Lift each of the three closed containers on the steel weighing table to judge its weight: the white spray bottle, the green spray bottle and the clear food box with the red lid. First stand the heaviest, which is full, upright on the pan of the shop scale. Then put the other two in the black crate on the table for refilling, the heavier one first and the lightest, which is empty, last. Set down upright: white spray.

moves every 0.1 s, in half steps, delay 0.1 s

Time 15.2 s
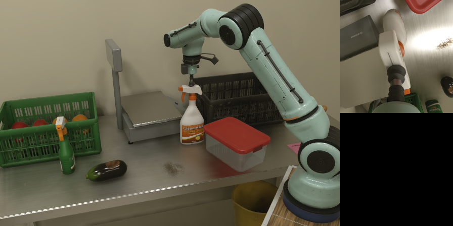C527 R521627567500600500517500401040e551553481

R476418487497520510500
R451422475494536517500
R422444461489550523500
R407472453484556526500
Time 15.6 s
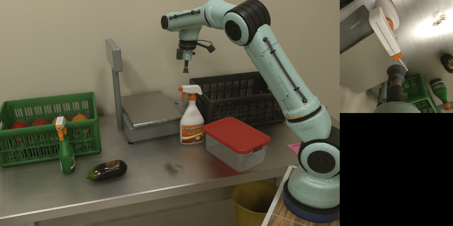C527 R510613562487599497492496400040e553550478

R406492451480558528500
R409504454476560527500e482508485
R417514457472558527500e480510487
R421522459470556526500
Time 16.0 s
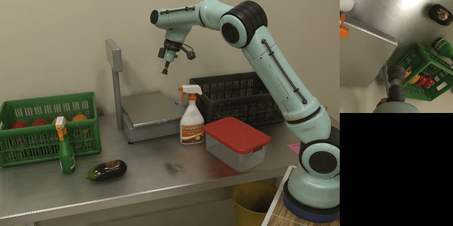C527 R490613552465593490453474416040e549551475

R426526462466556526500
R428528464463554523500
R430532464461552523500
R434536467457550522500
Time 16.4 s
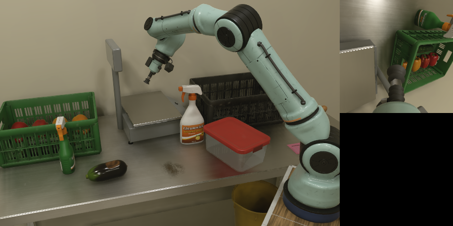C527 R473620544444582485432445452040e546553475

R436540467454546524500
R436544469452544524500
R437548469449542521500
R437554469447538521500
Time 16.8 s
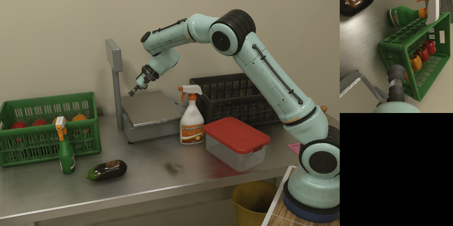C527 R459630537426564481435424501040e543558479

R439560472445534521500e473542535
R439566474443530523500e468552542
R437572473441528522500
R435580473441524522500
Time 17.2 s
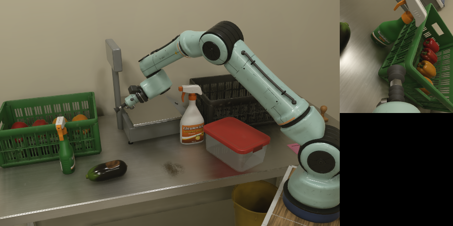C527 R444645532412542477453427549040e536569488

R433588473442518525500
R433588475454512524500
R434582477471506522500
R440572478483502520500
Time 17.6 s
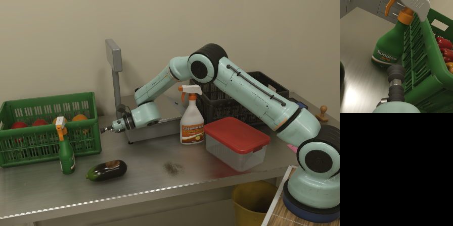C527 R429664526405518476470442576040e528590499

R444560480492500517500e466594514
R450544483498500512500
R457532486
R467518490500500502500
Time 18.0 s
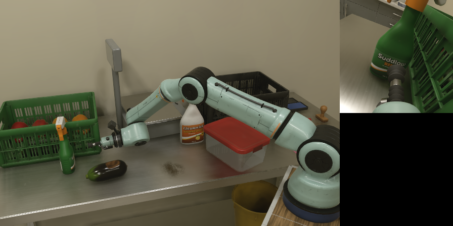C527 R418675523403509476475443578040e522607500

R477510491
R487504494
hold
hold
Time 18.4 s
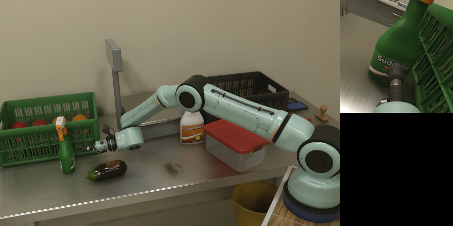C527 R414677522403509475475443578040e521610500

hold
R492502497502500500460
R482508496
R477510493
R475506493
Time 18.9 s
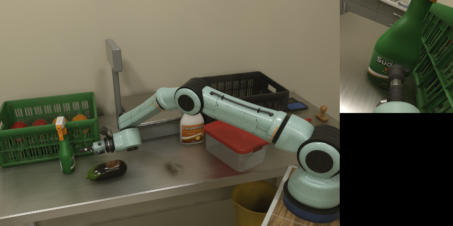C527 R411679521403509475475443578000e519614499

R475502493
R478500495
R484498496
R487498494
